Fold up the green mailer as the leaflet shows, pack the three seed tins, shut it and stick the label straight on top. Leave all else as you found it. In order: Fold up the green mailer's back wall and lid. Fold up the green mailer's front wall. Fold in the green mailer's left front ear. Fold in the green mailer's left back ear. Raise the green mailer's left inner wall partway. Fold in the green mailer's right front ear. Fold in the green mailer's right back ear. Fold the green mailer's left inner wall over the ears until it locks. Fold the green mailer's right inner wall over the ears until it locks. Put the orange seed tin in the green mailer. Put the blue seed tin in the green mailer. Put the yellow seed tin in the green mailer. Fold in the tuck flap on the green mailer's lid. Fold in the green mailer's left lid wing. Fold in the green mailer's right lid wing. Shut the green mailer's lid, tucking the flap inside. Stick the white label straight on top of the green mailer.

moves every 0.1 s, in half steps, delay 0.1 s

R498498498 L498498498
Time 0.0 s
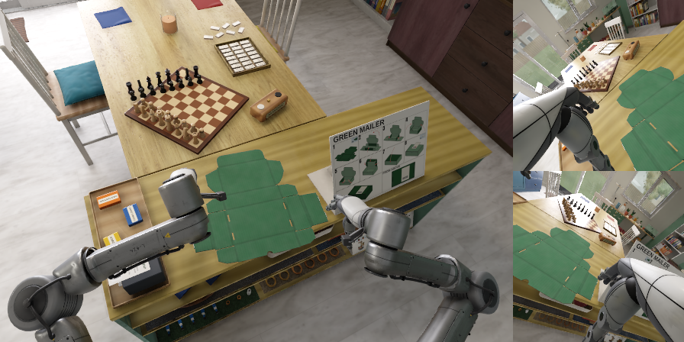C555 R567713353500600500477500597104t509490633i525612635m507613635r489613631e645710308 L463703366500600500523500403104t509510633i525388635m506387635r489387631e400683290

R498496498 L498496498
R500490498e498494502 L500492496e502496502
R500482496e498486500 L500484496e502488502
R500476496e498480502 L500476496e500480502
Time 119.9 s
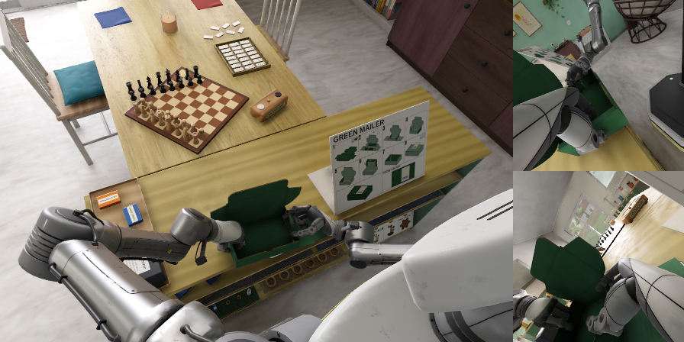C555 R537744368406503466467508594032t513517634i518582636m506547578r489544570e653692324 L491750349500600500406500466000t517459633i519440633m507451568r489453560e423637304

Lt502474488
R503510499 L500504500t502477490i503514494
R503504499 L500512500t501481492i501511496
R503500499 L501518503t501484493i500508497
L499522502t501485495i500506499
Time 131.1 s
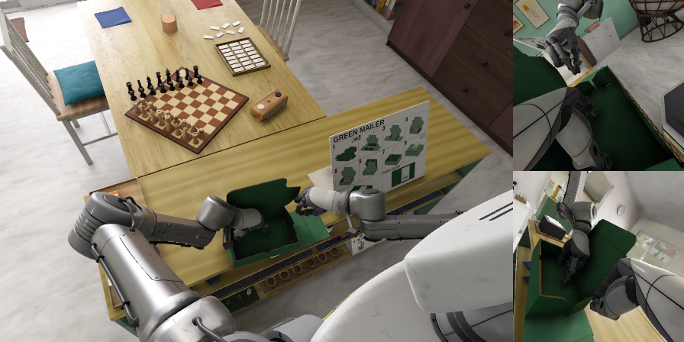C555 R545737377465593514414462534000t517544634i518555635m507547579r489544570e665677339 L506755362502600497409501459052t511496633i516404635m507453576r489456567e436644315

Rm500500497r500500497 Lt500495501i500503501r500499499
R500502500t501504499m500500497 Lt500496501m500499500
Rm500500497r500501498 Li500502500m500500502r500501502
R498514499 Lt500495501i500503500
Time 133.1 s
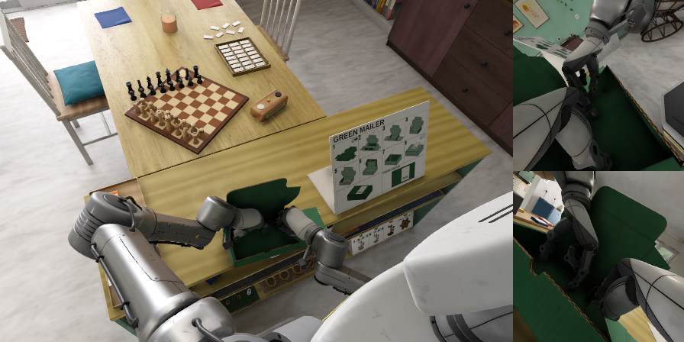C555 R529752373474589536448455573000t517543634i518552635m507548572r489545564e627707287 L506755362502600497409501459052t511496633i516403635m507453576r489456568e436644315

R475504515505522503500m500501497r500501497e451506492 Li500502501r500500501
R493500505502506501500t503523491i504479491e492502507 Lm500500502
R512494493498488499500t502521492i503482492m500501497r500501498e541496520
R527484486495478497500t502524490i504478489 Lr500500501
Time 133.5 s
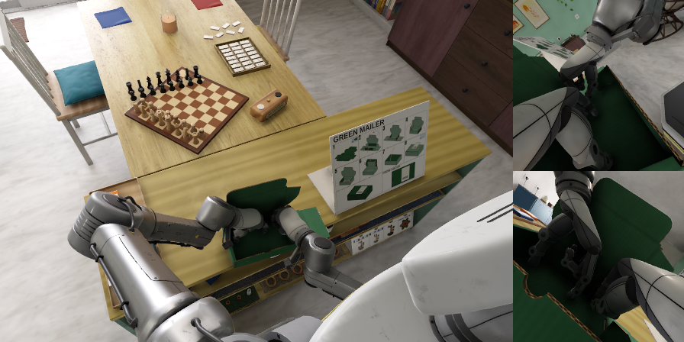C555 R526752374476588541455453576000t517544634i518554635m507548569r489546561e618708284 L506755362502600497409501459051t511496634i516403636m507453577r489456568e436643315

R528480489493474497500t501509498i501494498m500499501r500499501 Lt500494500i500506500
R526478492494474495500t504531486i505472485r500499502 Lt501491500i501508500m500500497r500500498
R523478493495476496500t504533485i505470484m500500501r500499501 Lt501490500i501508500r500500497
R518482495497484496500t503526489i504475488 Lt501492501i501506500m500500497
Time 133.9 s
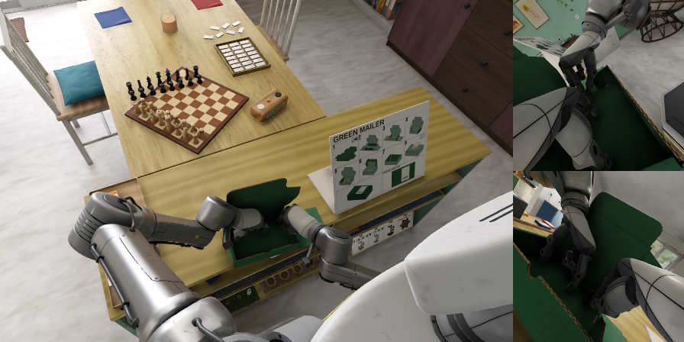C555 R532748372472590533441457568000t518545635i518555635m507548569r489546562e634705294 L506755362502600497409501459052t511496633i516404635m507453576r489456568e436644315

R508490497496490498500t504520491i504481491m500501498r500501498 Lt500494501i500505501m500500497r500500497
R503496499t502512495i502489495m500501497r500501497 Lt500495501i500504501r500499498
Rt501506497i501495498 Lt500496501i500503501m500499500r500499500
Rt501503498i501498499m500500499 Lm500500502r500500502
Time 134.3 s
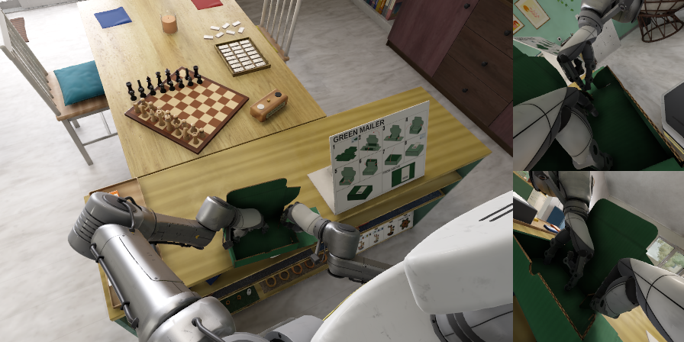C555 R534747371471591529436459565000t518544634i518555635m507549567r489547560e642702302 L506755362502600497409501459052t511496633i516404636m507453573r489455565e436644315

Rt501503498m500499503r500499502 Lt500494501i500504500
Rt501503498m500499505r500499504 Lt501492501i501506500
Ri501498499m500499505r500499505 Lt501491500i501507500m500500498r500499498
R504482500499494497500t499497500i499504501m500499504r500499504 Lt501492500m500500497r500499497
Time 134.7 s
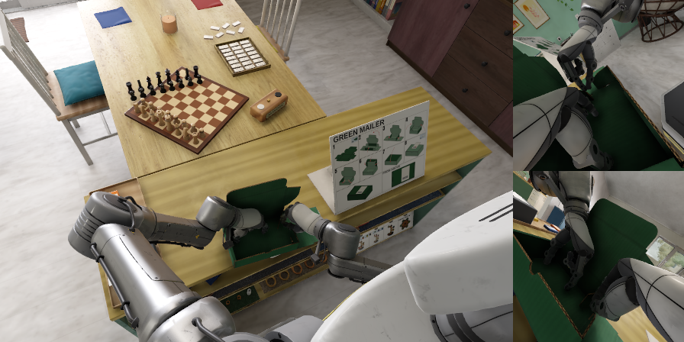C555 R534747371471591529436459565000t517543633i519556635m507548570r489546562e642702302 L506755362502600497409501459052t511496634i516404635m507453575r489456567e436643315

R513458502497486496500t497479502i498523504m500499505r500498505 Lt500493500i500505500
R528452502495480496500t495467501i498535502m500499508r500498507 Lt500495501i500504501m500500499r500500499
R545464504495476496500t494464499i499533499m500500507r500499506 Lt500496501i500503501m500500501r500501501
R560482504496472494500i499522498m500500502 Lm500500503r500501502
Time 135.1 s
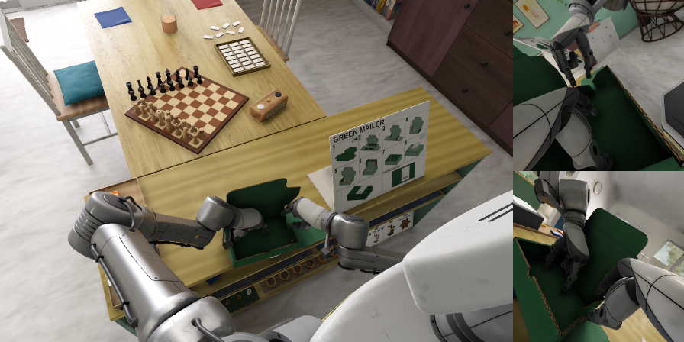C555 R538739371471592525429462559028t513520635i517582639m507547578r489543569e650697312 L506755362502600497409501459052t511496633i516403635m507453572r489455564e436643315

R573498504495468493500t498489499i499512498m500500502 Lr500501503
R580506505495466493500m500500501 Lt500494501i500504500
R582508506495464493500i500501499 Lt501492501i501506500r500499500
R582520500495470493500t500501500 Lt501491501m500500498r500499498
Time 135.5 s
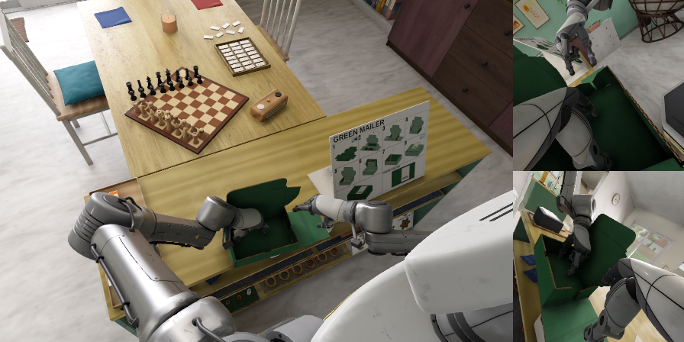C555 R553739371471594516415467542053t511503634i516598636m507547580r489544571e667681327 L506755362502600497409501459052t511497634i516404636m507453575r489456567e436644315

R586536492496478494500 Lt501492500m500500497r500499497
R584544483497484496500 Lt500493500i500504500
R580546481500486500500 Lt500494500i500503500m500500499r500501500
R568540479504492511500t500501500i500499500 Lt500495501i500502500m500500502r500501501
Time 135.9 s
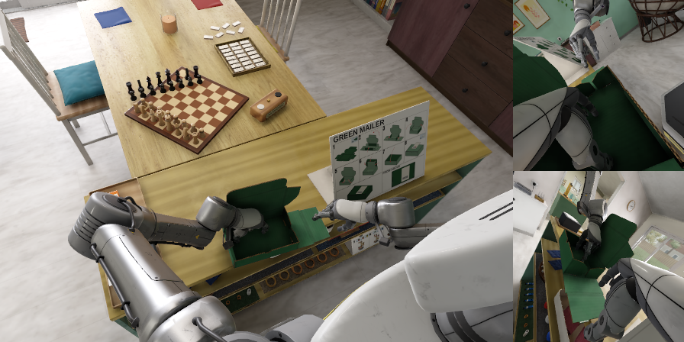C555 R571746369472595509409470529052t511504634i516598636m507547580r489544571e678667330 L506755362502600497409501459052t511496633i516404635m507453572r489455564e436644315

R559534479507498523500 Lt500496501m500500503r500501502
R552530479509504528500 Li500502501m500500503r500500503
R547526480509506528500 Lt500497501i500501501m500500503r500500503
R534520485508504521500 Lr500500503
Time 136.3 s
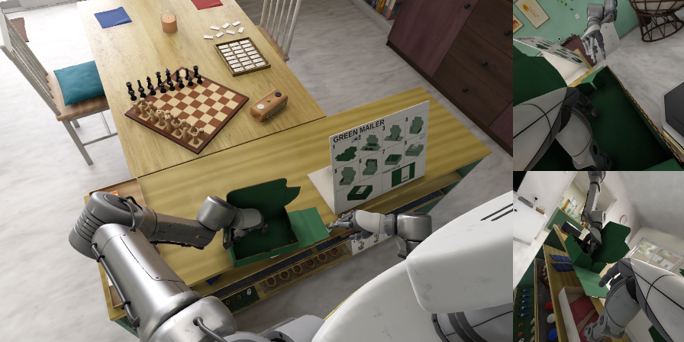C555 R583753365457589513415455526051t511505634i516597636m507547580r489544571e682671312 L506755362502600497409501459052t511497634i516404635m507453575r489456567e436644315

R518512491505502513500 Lm500500502
Lt501493500i501505500
Lt501490500i501508500m500500498r500500497
Lt501489500m500500497
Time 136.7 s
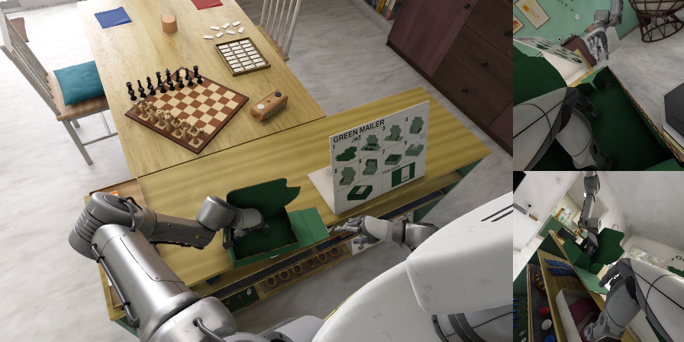C555 R586754364449585516419447525051t511505634i516597636m507547580r489544571e680675302 L506755362502600497409501459052t511497633i516404636m507453577r489456569e436644315

R498500499 Lt501491501i501506500m500500497
Lt500494501i500504500m500500497r500499497
R506526496504502511500e477528478 Lt500495501i500503501r500499498
R516564494508504524500e446560465 Li500502501m500499500r500499500
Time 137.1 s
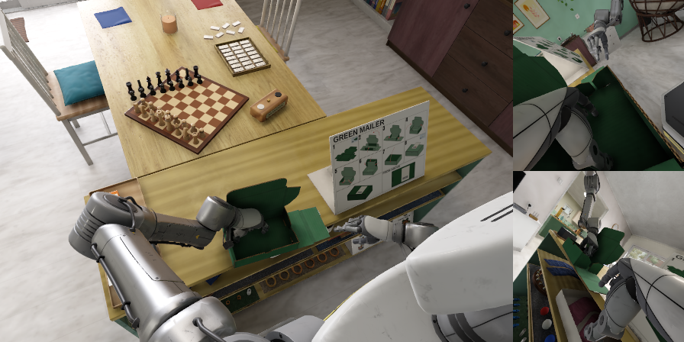C555 R586755364449585516419447525051t511505634i516597636m507547580r489544571e680675302 L506755362502600497409501459052t511497633i516404635m507453574r489456565e436644315

R510582494510504534500e422578474 Lt500496500m500500502r500501502
R492576498511504536500 Lm500500503r500501503
R473554496509504527500 Lt501493501i501504500
R458528491506502516500 Lm499500500
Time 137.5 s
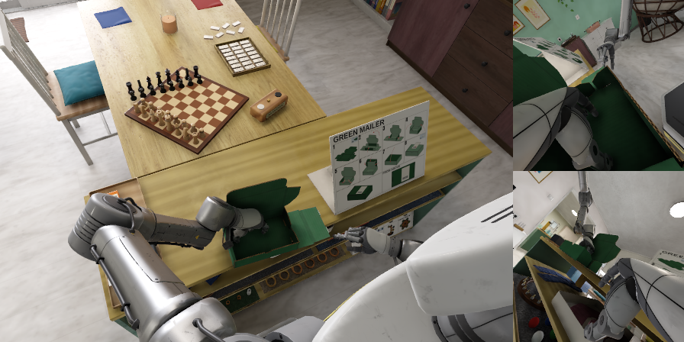C555 R587770363431568524436427523051t511505634i516597636m507547580r489544571e666689298 L506755362503600497409501459052t511496633i516404636m507453575r489456566e436644315

R453508486 Lt500494501m500500499r500500499
R454496485 Lt500495501i500502500r500500499
R469476492501494498500 Lt500496500m500500501
R484454501499486497500 Li500501500r500500501
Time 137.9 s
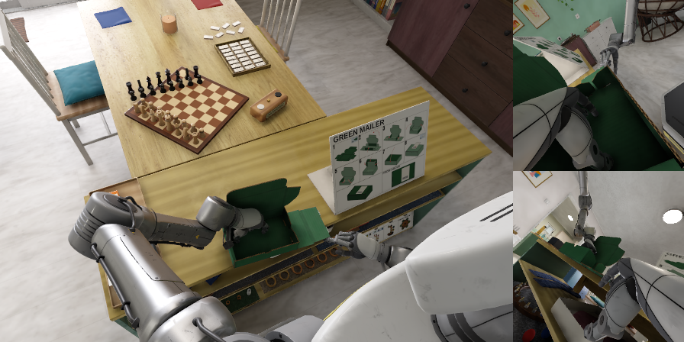C555 R578771361428564525439423521051t511505634i516597636m507547580r489544571e658695297 L506755362502600497409501459052t511497634i516404635m507453574r489456566e436644315

R494436513497480492500 Lt500497500m500500502r500500502
R490428517496474485500i500501499 Lm500500502
R478424523497470483500 Lr500500502
R466426524497468483500 Lm500500502
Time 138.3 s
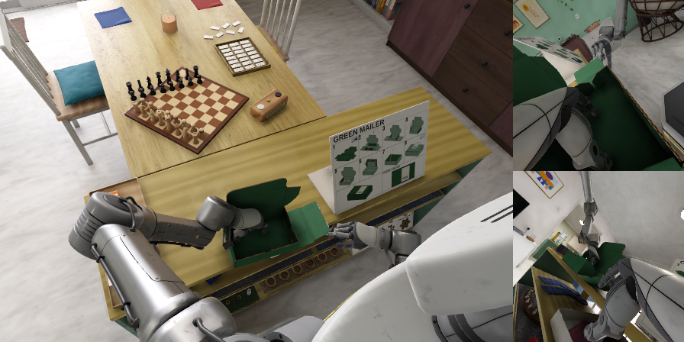C555 R576760362429569515432428514050t511505634i517595636m507547580r489544571e667688304 L506755362502600497409501459052t511496633i516403635m507453576r489456568e436644315

R453430524498466481500 Lr500500502
R444434524499466479500i499502500 Lt500498501
R438442523500466482500 Li500501501
R433450523501466485500i499503500
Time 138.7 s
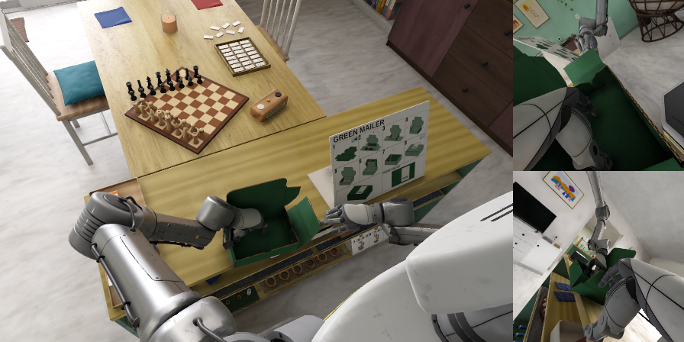C555 R566745367439579497421439495050t511505634i516596635m507547580r489544571e673676326 L506755362502600497409501459052t511497633i516404635m507453578r489456570e436644315

R435464520502466486500 Lm500500501
R439478515502466486500 Lt500497500
R448488506503474490500i500502500 Lt501493501i501504500m500500499r500500499
R453494495501488494500 Lt501491501i501506500m500500497r500500497
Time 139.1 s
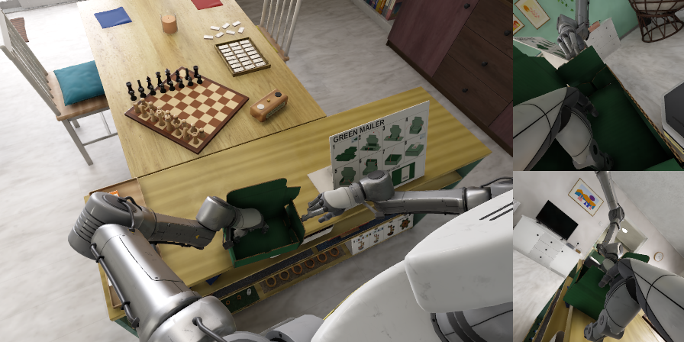C555 R555739370449585486418447477051t511505634i516597635m507547580r489544571e665668350 L506755362502600497409501459052t511497634i516404636m507453579r489456570e436644315

R463498489500498496500 Lt501492501i501505500
R469500490501500498500 L496524494t500494500i500504500m500500497r500500497
R479500492i501503499 Li500503500m500500497
Ri501505499 Lt500495500i500502500m500500499
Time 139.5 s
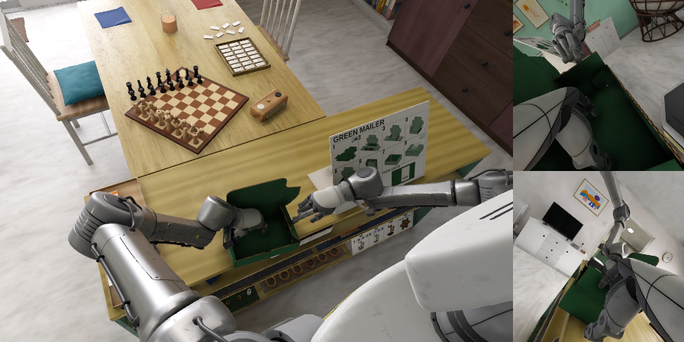C555 R547738369452586484418450473049t511505634i516594636m507547580r489544571e659668356 L507755362502600497409501459052t511497633i516404635m507453575r489456567e436644315

R495500497 Lt500496501i500501501r500500501
Ri500506500 Lm500500502
Ri500506500 Lt500497501m500500502r500500502
Ri500506500 Lm500500502r500500502
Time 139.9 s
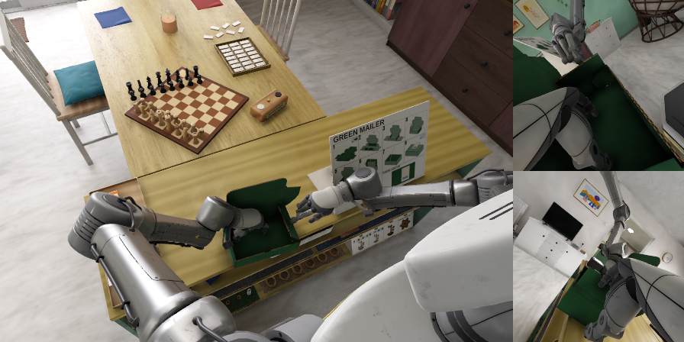C555 R547738368452586484418450473050t511505634i517596635m507547580r489544571e659668356 L506755362502600497409501459052t511497633i516404636m507453575r489456567e436644315

Lt500495501i500502500m500500502
Lt501491501i501507500m500500499r500500499
Lt501489501i501508500m500500497r500500497
R495500497t501503500i500499500 L496526494505500498500t501490500
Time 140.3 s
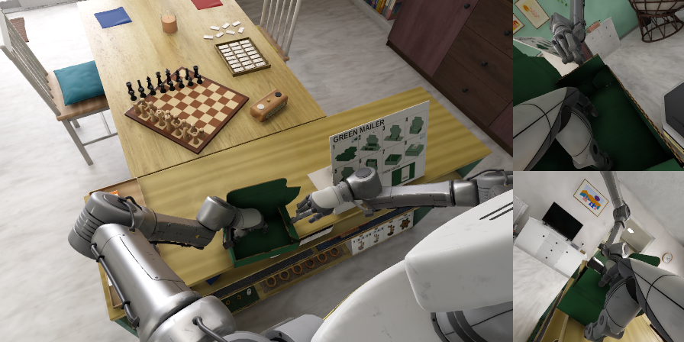C555 R547738368452586484418450473051t511505634i517598635m507547580r489544571e659668356 L506755362502600497409501459052t511497634i516404636m507453576r489456568e436644315

R486500493t501506500i500494500 L498526490519500502500t501491500i501506500m500500497r500500497
R477502489t502509500i500491500 L496526489526500506500t501492500i501505500m500500497r500499497
R472508489t502510500i500489500 L494524490519500502500t500493501i500503500
R472516489t500501500i500498500 Lt500495501i500503501m500500499r500499500
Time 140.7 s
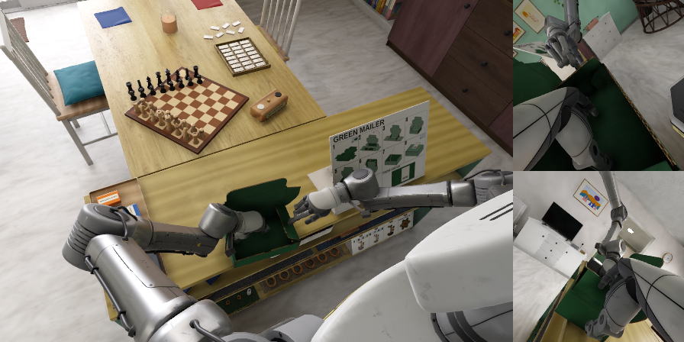C555 R544738367452586484418449473040t512512634i516590635m507547580r489544571e657669356 L507755361497600509409501459052t511496633i516404635m507453572r489455564e433647311

R473522492t500508500i501490500m500500498r500500499 Lt500496501i500502501m500500502r500500502
R475524492502502496500t501519497i502480497m500500496r500500497 Li500501500m500500503r500501503
R475518492503502488500t502531493i503470493 Lt500497501m500500504r500501503
R481512493508500479500t502528493i503471492m500500497r500500497 Lm500500503r500501503
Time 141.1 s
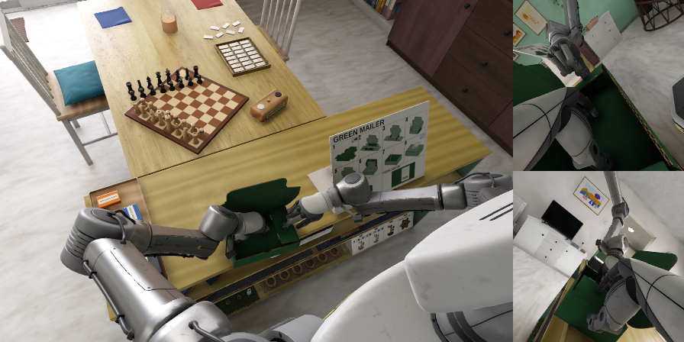C555 R539743365453587485417451473020t515526633i517577634m507547578r489544569e653672357 L507755361497599510409502459051t511496633i516405636m507453574r489456566e432648309

R486508493509500476500t498490502i499511502m500500502r500500503 Lm500500503
R486508491506500478500t497486503i497522505 Lt500497500i500499500r500500502
Rt497483503i497527505 Lm500500502
Rt499491501i499516501m500500502
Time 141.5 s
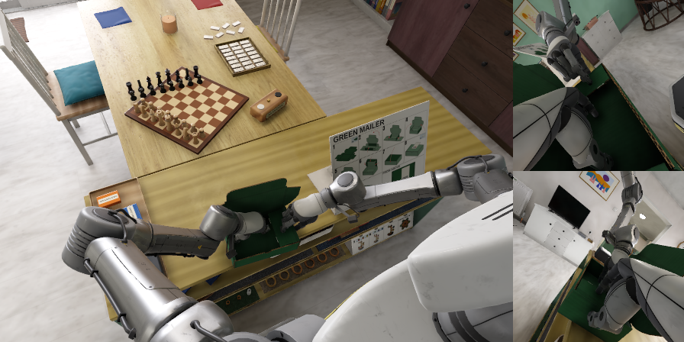C555 R537745364467594489411465471027t514521634i516581636m507547578r489544571e649666366 L507755361497599510409501459051t511497634i516405635m507453577r489456569e432647310

Rt500499500 Lr500500501
R500500500t501504500i500504500
Ri500499500
R496500498501500498500i500505499 Lt500498501m500500501
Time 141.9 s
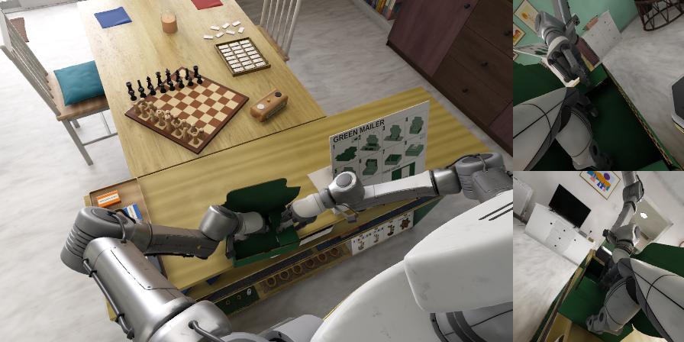C555 R537745364467594489411465471035t513518634i516591636m507547580r489544572e648665366 L506755361497599510409501459051t511496633i516404635m507453578r489456570e432647310

R496502498503500493500t501504500i501499500
R498506499503500488500t501502500i501497500
R498508499505500485500t501502500
R498508499505498485500t500502500i500496500 Lr500500501
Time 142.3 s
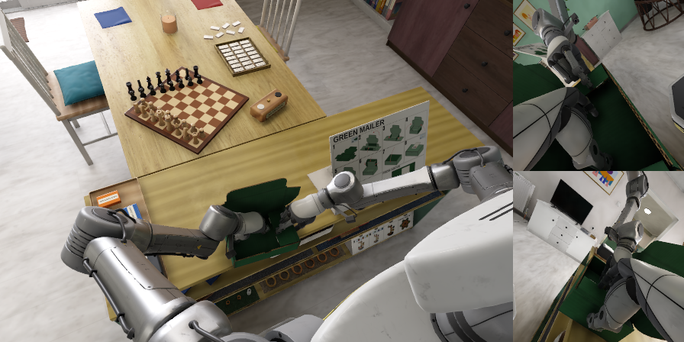C555 R537746364472596491409471471031t514522634i516591636m507547580r489544572e646663369 L506755361497599510409501459051t511496633i516404635m507453579r489456570e432647310

R498506499505498485500t500503500i500496500
R498506499506500483500i500495500
R498506499504500482500t500503500i501500500
R500506500503500484500t501503500
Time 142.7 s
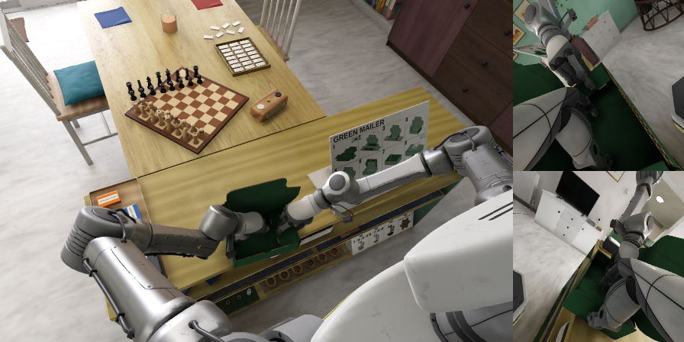C555 R537747364483598495406482469028t514524635i516589636m507547580r489544572e640655378 L506755361497599510409501459051t511496633i516404635m507453579r489456571e432647310

R498508499505500485500t501504500
R498506499506500483500t501504500
R496506498504500482500t501504500
R500506500505500485500t501504500
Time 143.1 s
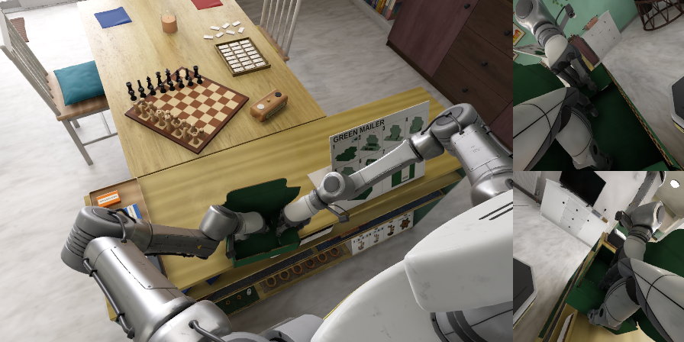C555 R538748364494600499405494469024t515528635i516590635m507547580r489544572e629646386 L506755361497599510409501459051t511496633i516405635m507453579r489456571e432647310

R502506501503498490500t500500499i500499500
Rt500506498i500492500m500500499r500500499
R502504501501500498500t500505498m500500498r500500498
R504504502501500498500t500505499m500500497r500500497
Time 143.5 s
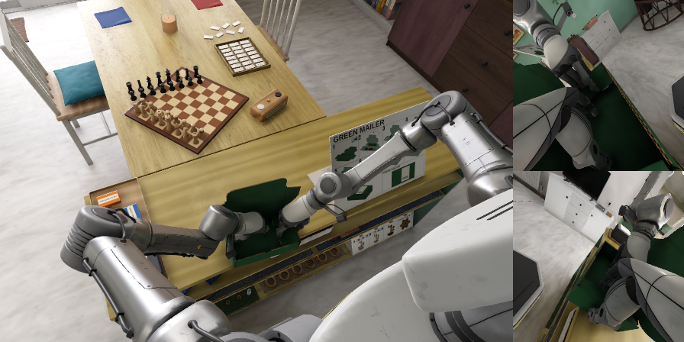C555 R538749365499600500405499469020t515531633i516588635m507547580r489544571e622640390 L506755361497599510409501459051t511496634i516404635m507453579r489456571e433647310

Rt500504499
R502502501t500503500m500500498r500500498
R504502502t500502500i501493499
Rt499502500
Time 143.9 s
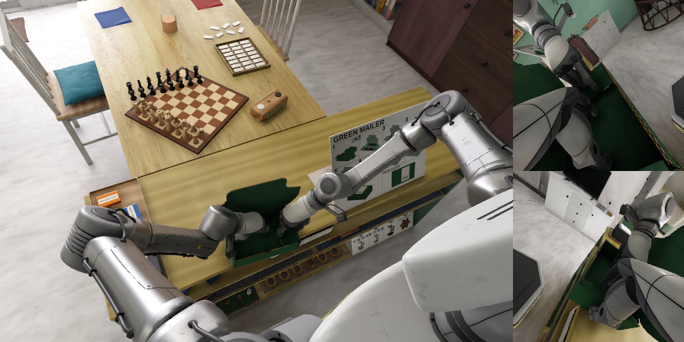C555 R539750365500600500405500469017t516534633i516588636m507547577r489544568e621640390 L506755361497599510409501459051t511496634i516404635m507453579r489456571e432647310

R504500502t499501500i501492500
R504500500t499502500i500493500
R504500500
R504500500t499502499
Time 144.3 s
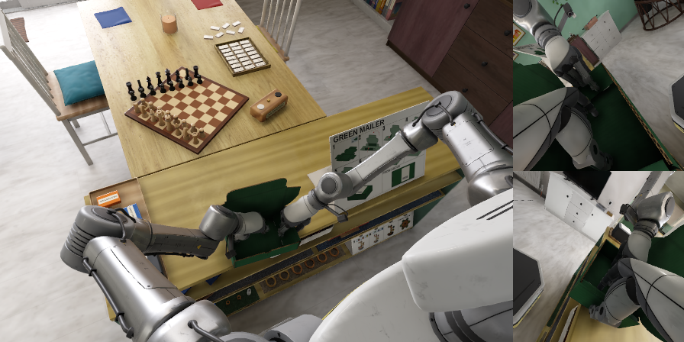C555 R540750365500600500405500469015t516536633i516587636m507547576r489544568e622640390 L506755361497599510409501459051t511496634i516404635m507453579r489456571e432647310

Rt500502499i501492499
Rt500502499
Rt500501500
Rt499501500
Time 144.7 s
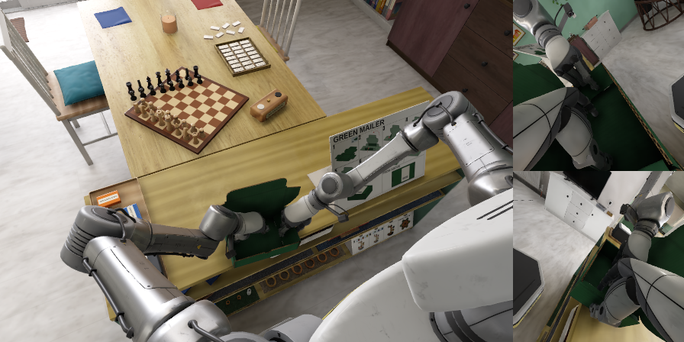C555 R540750365500600500405500469012t517538632i516585635m507547576r489544568e623640390 L506755361497599510409501459051t511496634i516404635m507453579r489456571e432647310

R500500500t499500500
R494500499t499497501m500500501
R487502496t498490501i500494500m500500502r500500502
R481504493t498486501m500500504r500500503
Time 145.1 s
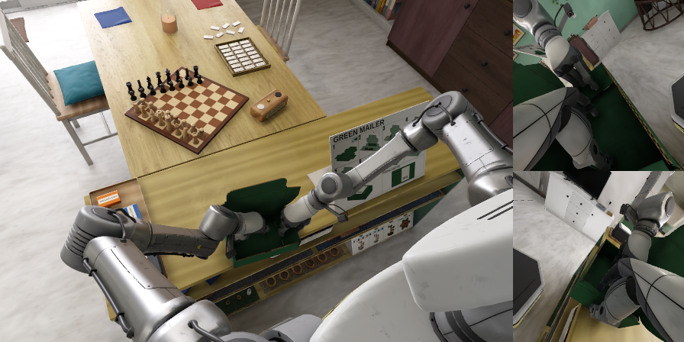C555 R539750365500600500405500469013t516536633i517584635m507547577r489544568e622640390 L506755361497599510409501459051t511496634i516404635m507453579r489456571e432647310

R481504493t498487501r500500503
R487502496
hold
Rt500499500
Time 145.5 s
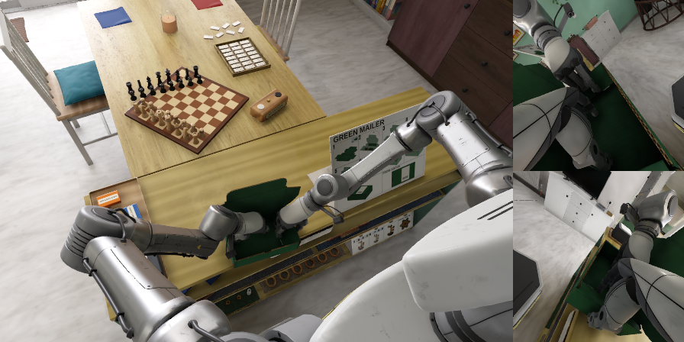C555 R537750364500600500405500469024t514523634i516579635m507547580r489544571e619640390 L506755361497599510409501459051t511496634i516404635m507453579r489456571e432647310

hold
Rt501503500i500501500
R500502500t501506500
R500504500t501505500
R502502501i500497500
R502502501t500506499i501492499m500500498r500500499
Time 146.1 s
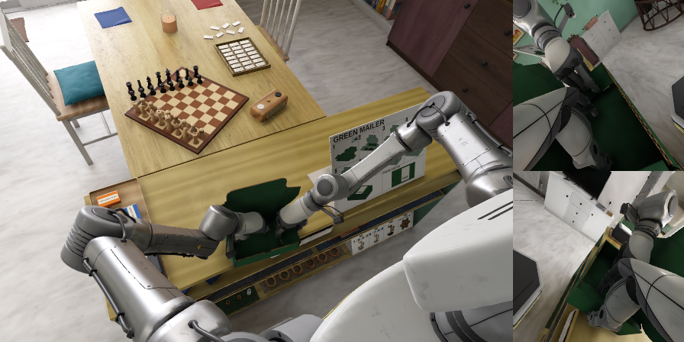C555 R537750364500600500405500469022t514525634i516580635m507547580r489544571e619640390 L506755361497599510409501459051t511496634i516404635m507453579r489456571e432647310

R502502501t500506499i501491499m500500497r500500498
R504502502t500506499r500500497
R504500500t500506499i501492499m500500498
R504500500t500507498i501491498m500500498r500500498
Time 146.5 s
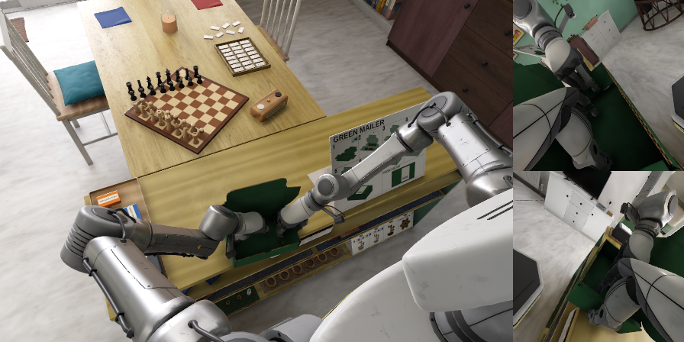C555 R537751364500600500405500469017t515528634i517577635m507547577r489544569e619641390 L506755361497599510409501459051t511496634i516404635m507453579r489456571e432647310

R504500502t500507498i501489498m500500498
R504500502t500508498i501489498m500500498r500501498
R504500500t500508499i501489498
R506498501t500509498i501489497m500500498
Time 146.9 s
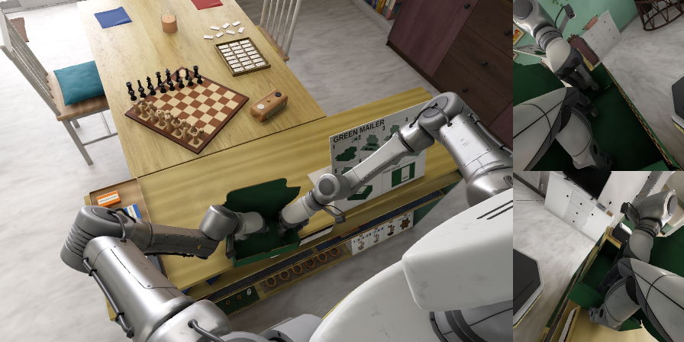C555 R538751365500600500405500469012t516532633i517573635m507547575r489544567e620641390 L506755361497599510409501459051t511496634i516404635m507453579r489456571e432647310

Rt499510498i501488497r500500499
R506500501t499511497i501487497r500500499
Rt499510497i501487497m500500499
R504500500t499511497i502485496r500500499
